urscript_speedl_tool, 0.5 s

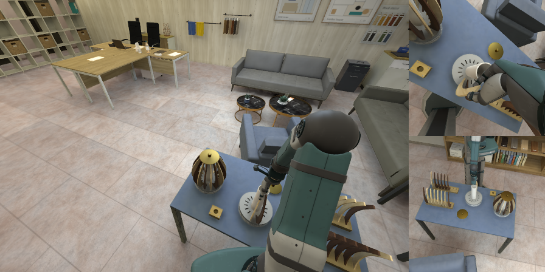R 285 753 391, -33 80 -50, 44 60 67, 4, tips 15 32 124, 15 61 125, 5 41 63. Base. Camera 1820, 0 66 75, 100 0 0

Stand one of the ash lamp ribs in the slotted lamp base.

speedl(in_tool([0.000, -0.008, -0.023, 0.00, 0.00, 0.00]), a=5)
rq_move(214)
set_thumb([-0.001, -0.036, 0.007])
set_index([-0.003, 0.037, 0.007])
set_middle([0.001, 0.000, 0.006])
set_base([0.000, 0.000, 0.000])
